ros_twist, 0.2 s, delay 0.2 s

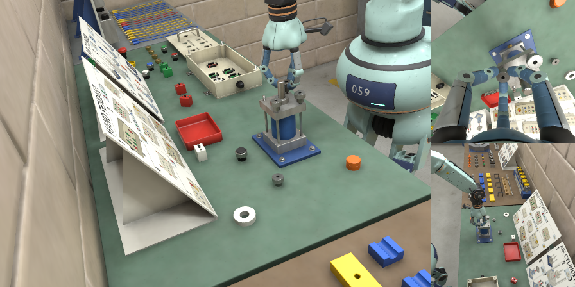R 395 -54 155, -1 0 -100, 99 15 0, 20, tips 0 -17 146, 15 8 146, -17 10 146. Base. Camera 1046 455 546, -52 -65 -55, -71 69 -15

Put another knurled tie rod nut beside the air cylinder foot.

twist: {linear: {x: 0.002, y: 0.000, z: 0.130}, angular: {x: 0.00, y: 0.00, z: 0.00}}
gripper: {position: 0.005}
thumb: {thumb_x: 0.000, thumb_y: 0.000, thumb_z: 0.000}
index: {index_x: 0.000, index_y: 0.000, index_z: 0.000}
middle: {middle_x: 0.000, middle_y: 0.000, middle_z: 0.000}
cmd_vel: {linear: {x: 0.000, y: 0.000}, angular: {z: 0.00}}
